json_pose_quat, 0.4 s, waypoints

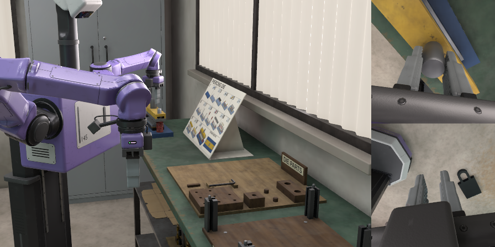R 450 -330 987, 0 0 -100, 50 -87 0, 22. L -41 782 929, 0 1 -100, 100 -9 0, 32. Base. Camera 977 -1280 1404, -37 90 -25, 92 38 0
{"right": {"position": [0.450, -0.330, 0.987], "rotation": [0.002, 0.967, 0.256, -0.002], "gripper": 0.022}, "left": {"position": [-0.041, 0.782, 0.929], "rotation": [0.002, -0.737, -0.676, -0.002], "gripper": 0.032}, "base": [0.000, 0.000, 0.000]}

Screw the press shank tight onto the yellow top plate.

{"left": {"position": [-0.041, 0.781, 0.928], "rotation": [0.002, -0.744, -0.669, -0.002], "gripper": 0.050}}
